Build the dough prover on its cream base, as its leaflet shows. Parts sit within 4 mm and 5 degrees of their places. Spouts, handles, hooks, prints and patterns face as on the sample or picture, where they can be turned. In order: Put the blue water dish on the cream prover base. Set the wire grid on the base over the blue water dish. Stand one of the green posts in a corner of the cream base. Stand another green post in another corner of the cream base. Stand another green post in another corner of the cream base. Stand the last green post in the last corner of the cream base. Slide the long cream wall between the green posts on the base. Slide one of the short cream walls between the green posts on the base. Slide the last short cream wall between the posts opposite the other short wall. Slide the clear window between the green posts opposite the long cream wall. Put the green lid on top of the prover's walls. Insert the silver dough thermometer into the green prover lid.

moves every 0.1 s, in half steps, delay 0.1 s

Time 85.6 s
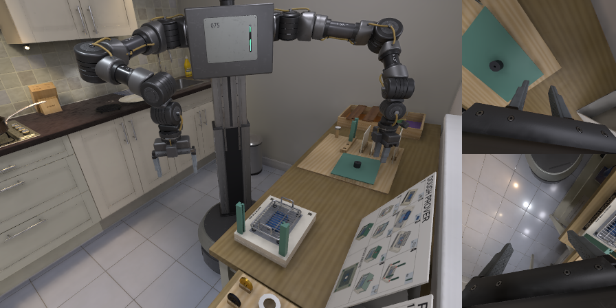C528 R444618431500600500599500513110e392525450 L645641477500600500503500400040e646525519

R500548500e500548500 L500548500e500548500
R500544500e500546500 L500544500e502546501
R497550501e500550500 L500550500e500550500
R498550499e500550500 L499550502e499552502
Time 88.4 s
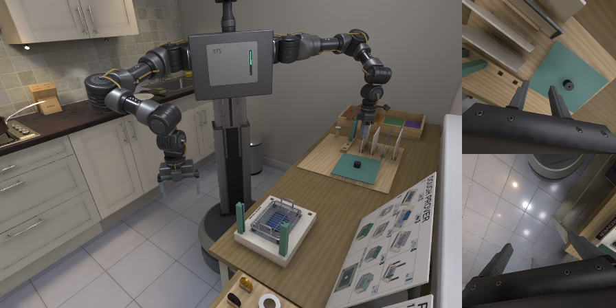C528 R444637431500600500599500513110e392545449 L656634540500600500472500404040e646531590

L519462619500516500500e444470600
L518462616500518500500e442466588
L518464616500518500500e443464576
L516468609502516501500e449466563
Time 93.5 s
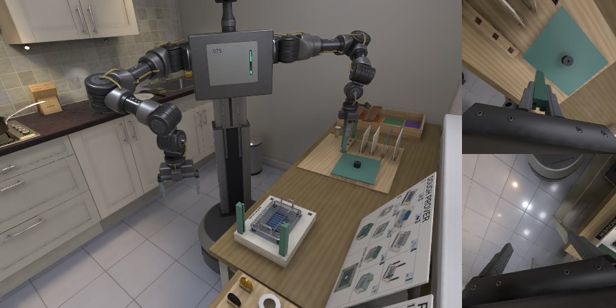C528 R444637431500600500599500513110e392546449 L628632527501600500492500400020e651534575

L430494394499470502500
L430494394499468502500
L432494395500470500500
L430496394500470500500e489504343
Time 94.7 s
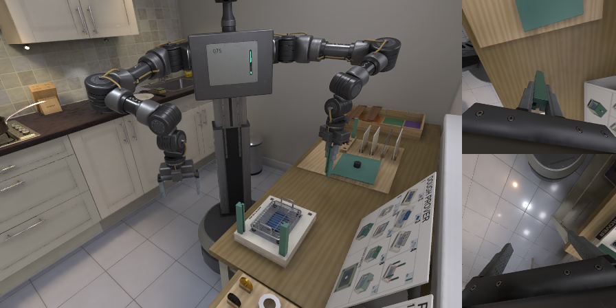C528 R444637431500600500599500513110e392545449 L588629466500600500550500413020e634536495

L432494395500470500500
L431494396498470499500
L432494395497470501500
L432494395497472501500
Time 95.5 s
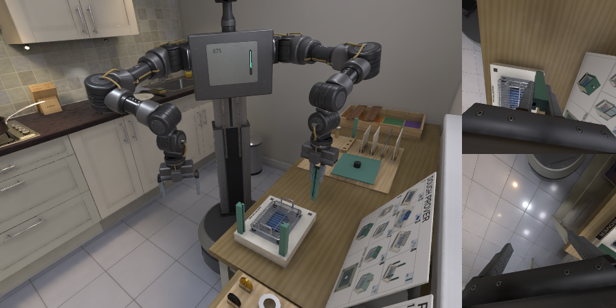C528 R444638431500600500599500513110e392546449 L562629429500600500578500437020e602535468

L486540477498494499500
L497536492
L501520498
L502508501
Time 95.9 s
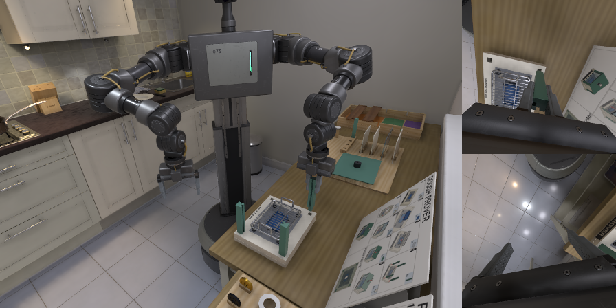C528 R444637431500600500599500513110e392546449 L560635426500600499579500439020e597539466

hold
hold
hold
hold
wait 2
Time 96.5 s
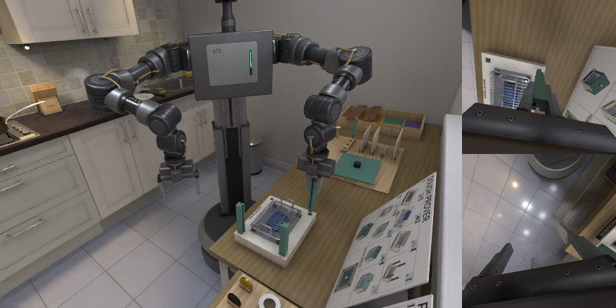C528 R444637431500600500599500513110e392546449 L560636426500600499579500439020e598539466

hold
L499504502502498501500
L500510500
L500516500
L500518500
L500518500
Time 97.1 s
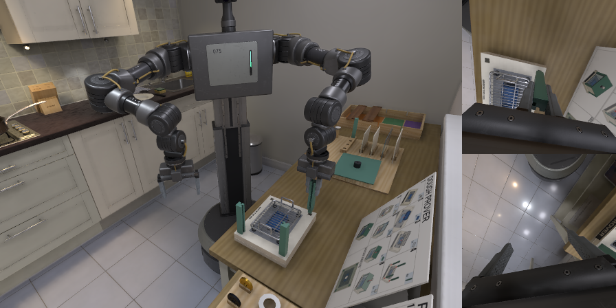C528 R444637431500600500599500513110e392546449 L560638426500600500580501440020e597541466

L500516500
hold
hold
hold
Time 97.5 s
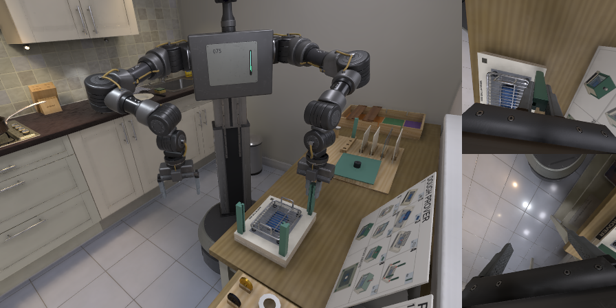C528 R444637431500600500599500513110e392546449 L560640426500600500580500440020e597542466

L499510502
L499518502
L499526502
L501532503
L501532503
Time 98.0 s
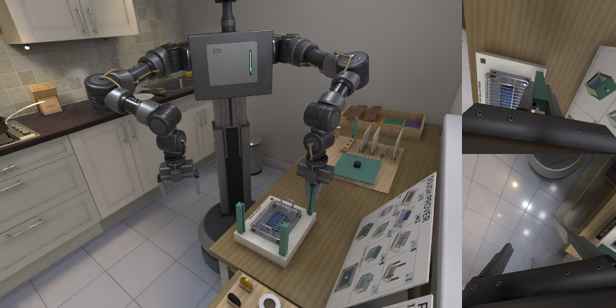C528 R444637431500600500599500513110e392546449 L560642426500600500580500440020e596544466

L499530502
hold
L501526503
hold
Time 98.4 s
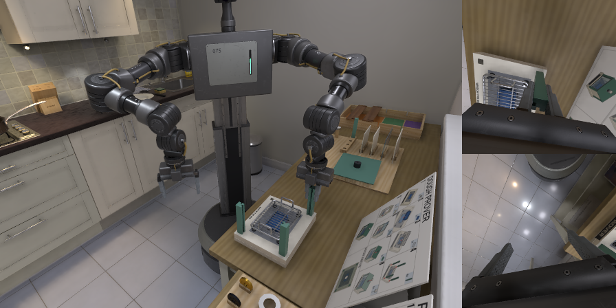C528 R444637432500600500599500513110e392546449 L560644425500600500580500440020e595545465

hold
hold
L501520503
L501512503
L501508503
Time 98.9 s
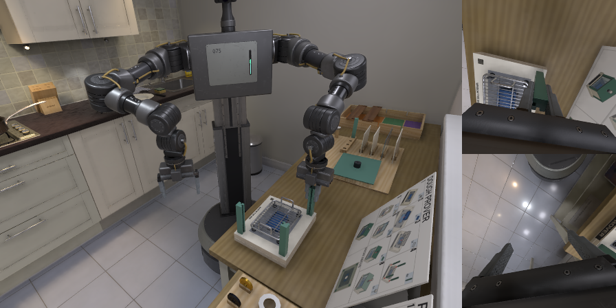C528 R444637432500600500599500513110e392546449 L560644425500600500580500440020e595545465

L501504503
L501502503
hold
hold
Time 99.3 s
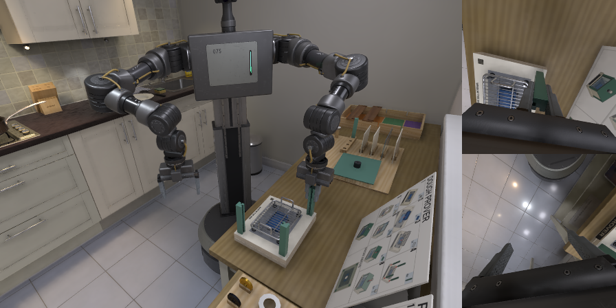C528 R444637431500600500599500513110e391546449 L560644425500600500580500440020e596545466

L499502502500500500515
hold
hold
hold
hold
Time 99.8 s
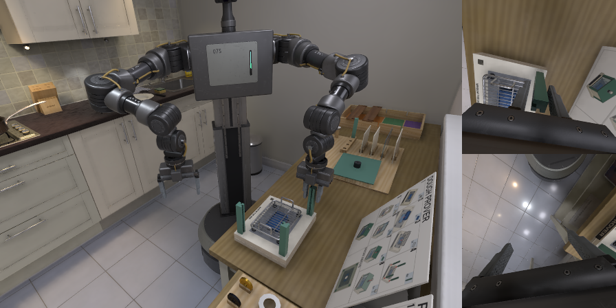C528 R444637431500600500599500513110e391546449 L560644426500600500580500440035e596545466

L500500500
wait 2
L500488500
L500472500
L500446500
L503428503e515450500
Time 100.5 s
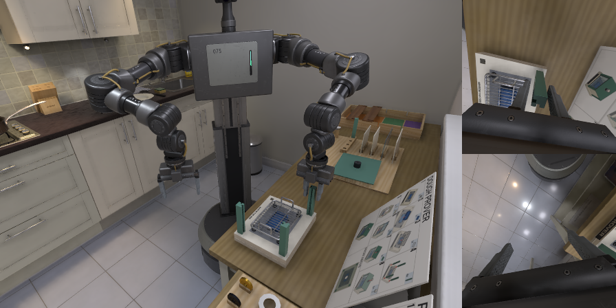C528 R444637431500600500599500513110e392546449 L560639426500600500580500440035e597542466

L510426513e525444507
L520440528500498500505
L538464553
L555482576502498501500
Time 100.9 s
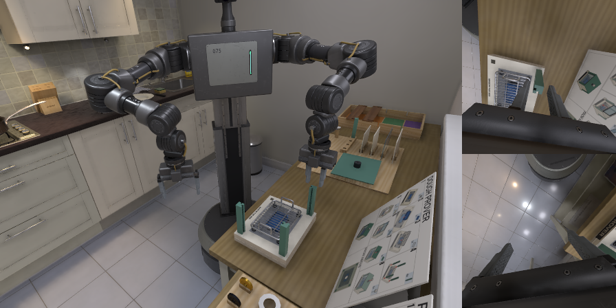C528 R444637431500600500599500513110e392545450 L564627430500600499580500440036e604533469

L566496594502498501500
L570496600
L571498602500498500500
L571496602500496500500
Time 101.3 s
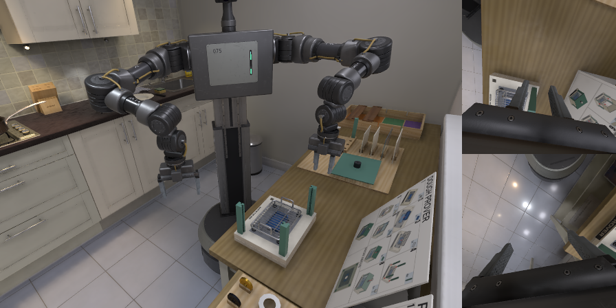C528 R444637431500600500599500513110e392545449 L577626449500600499581500441040e622533482

L571498602e579492584
L571496602503496499500
L573496603
L571496602
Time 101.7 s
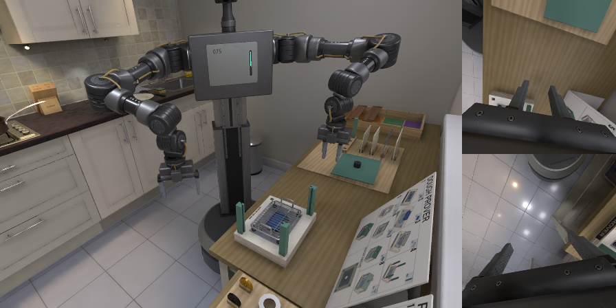C528 R444637431500600500599500513110e391546449 L592626468500600500582500443040e637532499

L571498602500498500500
L571498602500496500500
L571496602
L571496602502496501500
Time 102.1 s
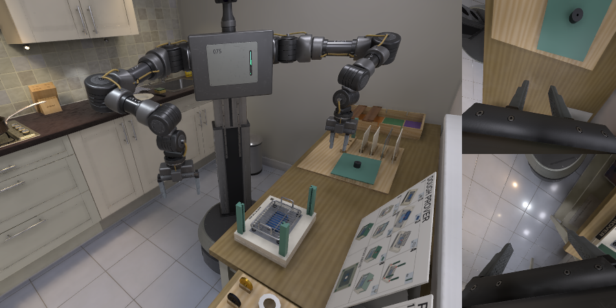C528 R444637431500600500599500513110e391546449 L606625488500600499583500445040e649533523

L571496604
L571498604500496500500
L569498604
L568496605
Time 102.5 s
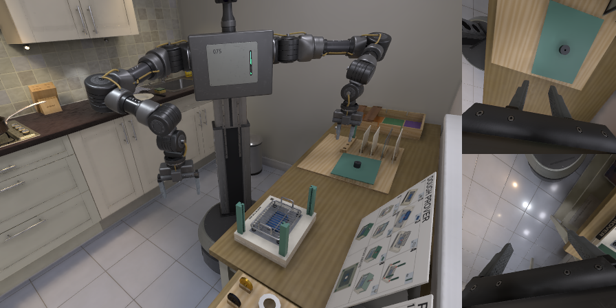C528 R444637431500600500599500513110e391546449 L619625507499600499584500446040e654534552

L567496607501498498500
L565498606501496498500e472492642
L565498606e465474633
Re500498500 L565496606500496500500e457462621
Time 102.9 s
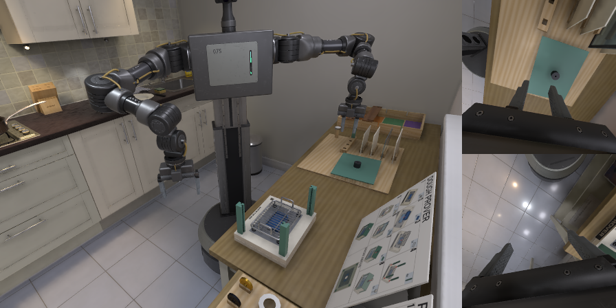C528 R444637431500600500599500513110e392545450 L633624528500600500585500448040e649533581

L565496606
L565496606
L563494606501498498500
L563496607501496498500e446486581
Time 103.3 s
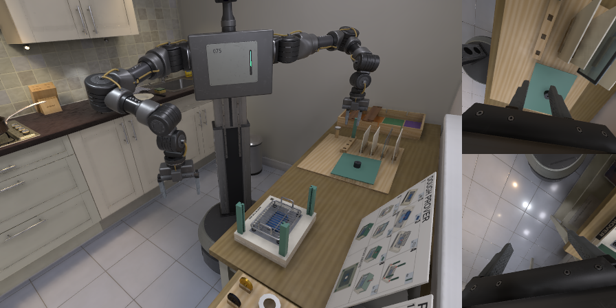C528 R444637431500600500599500513110e392545449 L645623548500600500586500449040e639527602

L565496608e447488573
L563498607500496500500e453488558
L565496608e458488547
L563498606
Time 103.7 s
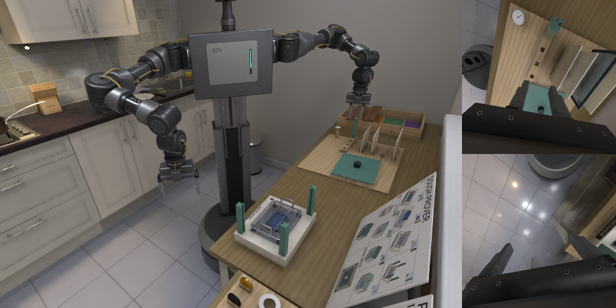C528 R444637431500600500599500513110e392545449 L658623569500600500587500451040e630524614

L561498600501498498500
L556500592
L542518570500498500500
L528534547500498500500
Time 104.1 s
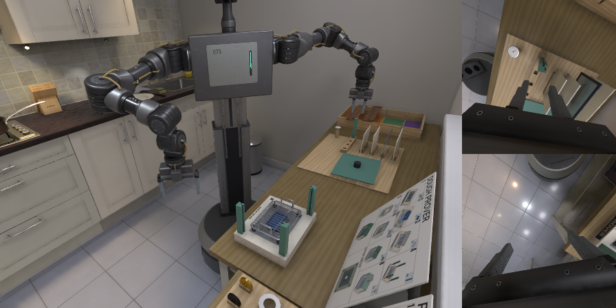C528 R444637431500600500599500513110e391546449 L669623586500600500588500452040e627523617

L515542522
L506536507
L500520500
hold
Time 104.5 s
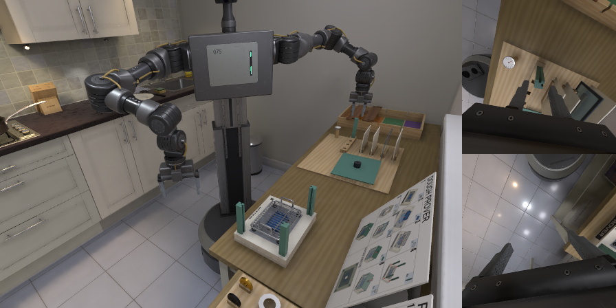C528 R444637431500600500599500513110e391546449 L671630589500600500588500453040e628527617

hold
hold
L500500500
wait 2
L500508500
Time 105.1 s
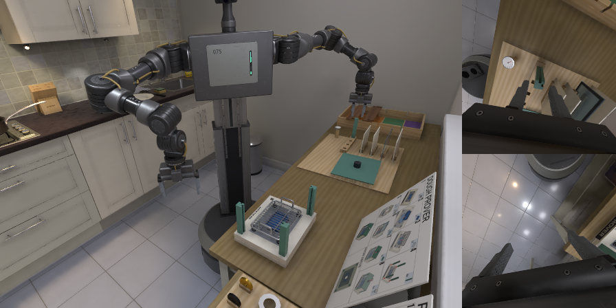C528 R444637431500600500599500513110e391546449 L671630589500600500588500453040e628527617

L499518497500498500500
L501538498
L501552498e509540493
L500558500
